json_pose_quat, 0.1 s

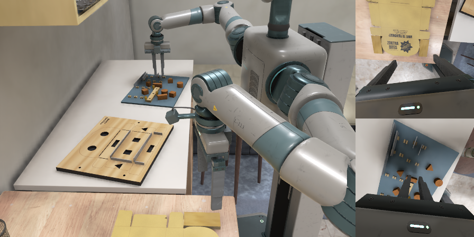R 369 -679 81, 0 1 -100, -99 15 1, 26. L 355 364 207, 0 0 -100, 0 -100 0, 128. Base. Camera 516 980 761, -12 -86 -50, -99 16 -3
{"right": {"position": [0.369, -0.679, 0.081], "rotation": [0.002, -0.651, 0.759, 0.005], "gripper": 0.026}, "left": {"position": [0.355, 0.364, 0.207], "rotation": [0.002, 1.000, 0.001, 0.000], "gripper": 0.128}, "base": [0.000, 0.000, 0.000]}

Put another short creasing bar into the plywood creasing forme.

{"right": {"position": [0.358, -0.733, 0.079], "rotation": [0.002, -0.596, 0.803, -0.001]}}
